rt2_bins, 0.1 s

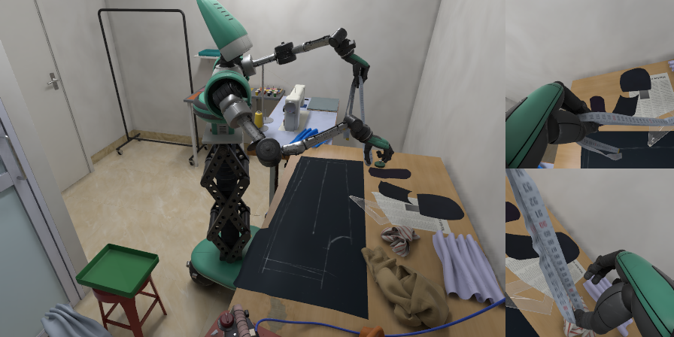R 614 -355 1111, 16 1 -99, 98 8 16, 48, tips 15 15 124, 24 78 125, 6 79 125, -10 40 66, -22 39 59. L 580 -105 1350, 2 -14 -99, -99 -14 0, 0, tips 15 -46 125, 21 -52 126, 6 -48 126, -12 -47 122, -28 -49 109. Base. Camera 92 -1452 1731, 1 86 -51, 100 -2 -1

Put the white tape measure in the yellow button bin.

0 124 121 133 129 124 128 62 128 123 128 128 132 128 128 132 128 128 128 128 128 128 128 128 128 128 128 128 128 255 128 128 128 128 128 128 128 128 128 128 128 128 128 128 128 128 128 128
